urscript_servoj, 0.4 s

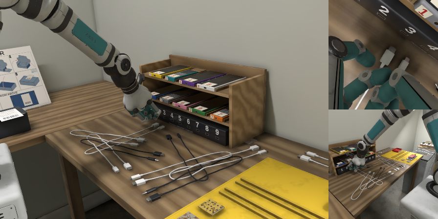R joints -20 21 111 -4 20 124, 631 197 32, 44 13 -89, -13 -97 -20, 23, tips 0 -30 133, -21 6 91, 9 11 129, 15 0 115, 11 -10 116. Torso joints 520. Base. Camera 159 -779 459, 45 82 -34, 86 -50 -7
servoj([-0.3420, 0.3669, 1.9435, -0.0773, 0.3577, 2.1590])
rq_move(218)
set_thumb([0.000, -0.030, 0.133])
set_index([-0.021, 0.006, 0.091])
set_middle([0.009, 0.011, 0.129])
set_ring([0.015, 0.000, 0.115])
set_little([0.011, -0.010, 0.116])
set_torso([0.520])
set_base([0.000, 0.000, 0.0000])

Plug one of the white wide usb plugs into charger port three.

servoj([-0.3493, 0.4242, 1.9118, -0.2213, 0.3401, 2.3064])
rq_move(241)
set_index([-0.020, 0.006, 0.094])
set_middle([0.004, 0.006, 0.124])
set_ring([0.013, -0.007, 0.109])
set_little([0.014, -0.003, 0.109])
